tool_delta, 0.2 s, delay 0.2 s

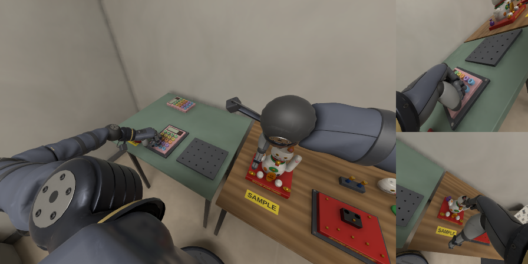R 195 331 260, 0 100 1, 67 0 74, 96, tips 15 -12 123, 21 106 124, 4 106 125, -13 107 122, -28 104 102. L -209 563 493, 34 93 10, -81 35 -47, 0, tips 21 -44 80, 17 -48 124, 6 -44 75, -10 -40 66, -22 -39 60. Base. Camera 602, 0 69 73, 100 0 0

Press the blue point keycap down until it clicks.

R504503502500500500500 L516490496498501500500i500499500m500500500r500500500l500500500 B500500500
